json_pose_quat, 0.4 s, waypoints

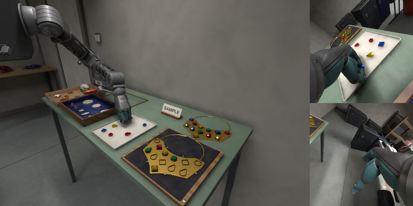R 383 70 203, 0 0 -100, 100 0 0, 96, tips 15 -12 123, 21 106 124, 4 106 125, -13 107 122. L 266 476 3, -1 0 -100, -100 -4 1, 7, tips 17 -29 106, 18 -58 108, 6 -44 74, -10 -40 66. Base. Camera 948 322 394, -83 40 -39, 44 90 -2
{"right": {"position": [0.383, 0.070, 0.203], "rotation": [0.000, 0.707, 0.707, 0.000], "gripper": 0.096, "thumb": [0.015, -0.012, 0.123], "index": [0.021, 0.106, 0.124], "middle": [0.004, 0.106, 0.125], "ring": [-0.013, 0.107, 0.122]}, "left": {"position": [0.266, 0.476, 0.003], "rotation": [0.003, 0.723, -0.691, -0.001], "gripper": 0.007, "thumb": [0.017, -0.029, 0.106], "index": [0.018, -0.058, 0.108], "middle": [0.006, -0.044, 0.074], "ring": [-0.010, -0.040, 0.066]}, "base": [0.000, 0.000, 0.000]}

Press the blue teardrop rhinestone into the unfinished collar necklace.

{"left": {"position": [0.277, 0.477, 0.024], "rotation": [0.003, 0.726, -0.688, -0.001], "gripper": 0.000, "thumb": [0.017, -0.034, 0.104], "index": [0.019, -0.055, 0.105], "middle": [0.006, -0.044, 0.069], "ring": [-0.010, -0.040, 0.062]}}
